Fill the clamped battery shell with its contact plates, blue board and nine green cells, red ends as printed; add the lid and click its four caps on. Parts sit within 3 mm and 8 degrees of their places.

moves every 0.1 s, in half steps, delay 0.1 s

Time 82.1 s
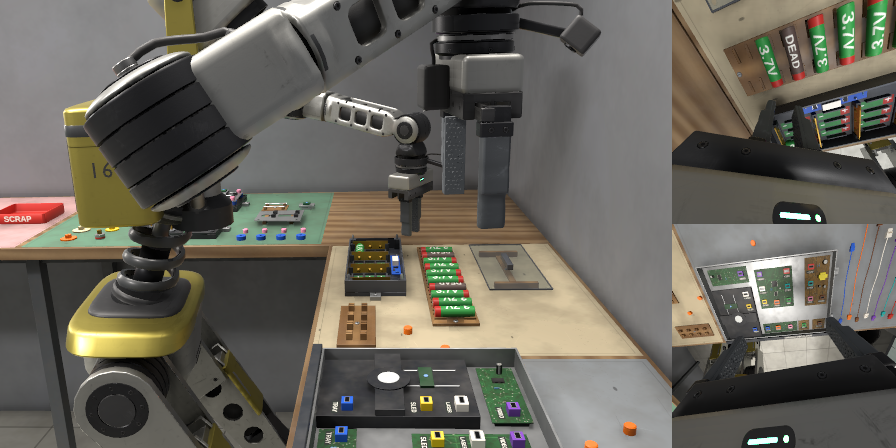C517 R528541388500600500508500400110e472518355 L539602573499600500457500410025e477534606

L562506499500428498500
L546514499500448498500
L524522500500474500500
L506522500500490500500
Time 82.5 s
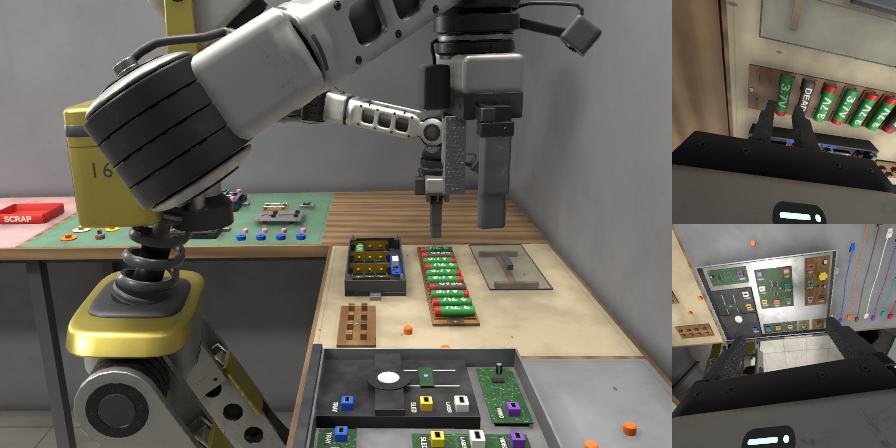C517 R528541388500600500508500400110e472518355 L549604572500600500493500400025e484535602

L500512500
hold
hold
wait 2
L500514502502502500500
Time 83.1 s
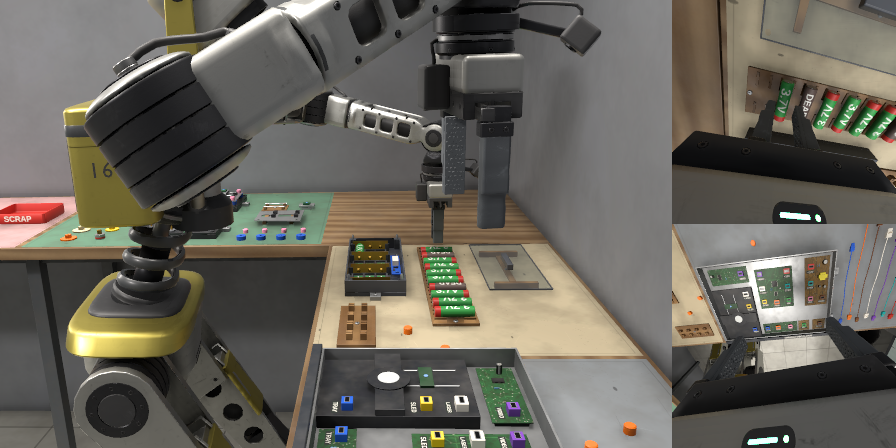C517 R528541388500600500508500400110e472518355 L549606572500600500495500400025e484536601

L500530502
L500534500
L500528500
L498516500
